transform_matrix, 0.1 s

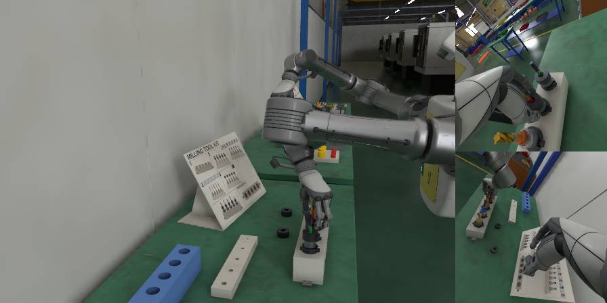R 586 -389 355, 0 0 -100, 40 92 0, 8, tips 17 34 123, 18 68 124, 7 47 80, -11 43 71. L 426 56 129, 0 0 -100, 68 -73 0, 38, tips 14 -23 134, 26 -77 135, 6 -77 135, -11 -45 61. Base. Camera 341 1155 627, 29 -92 -25, -96 -29 -2
right matrix: -0.917 0.400 0.001 0.586 0.400 0.917 0.002 -0.389 0.000 0.003 -1.000 0.355; gripper: 0.008; thumb: 0.017 0.034 0.123; index: 0.018 0.068 0.124; middle: 0.007 0.047 0.080; ring: -0.011 0.043 0.071
left matrix: 0.733 0.681 0.001 0.426 0.681 -0.733 0.002 0.056 0.002 -0.001 -1.000 0.129; gripper: 0.038; thumb: 0.014 -0.023 0.134; index: 0.026 -0.077 0.135; middle: 0.006 -0.077 0.135; ring: -0.011 -0.045 0.061
base: 0.000 0.000 0.000

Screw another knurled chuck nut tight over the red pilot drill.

right matrix: -0.917 0.400 0.001 0.587 0.400 0.917 0.002 -0.388 0.000 0.002 -1.000 0.355; thumb: 0.017 0.033 0.123
left matrix: 0.336 0.942 -0.001 0.427 0.942 -0.336 0.003 0.057 0.003 -0.003 -1.000 0.129; gripper: 0.040; index: 0.026 -0.078 0.135; middle: 0.006 -0.079 0.135
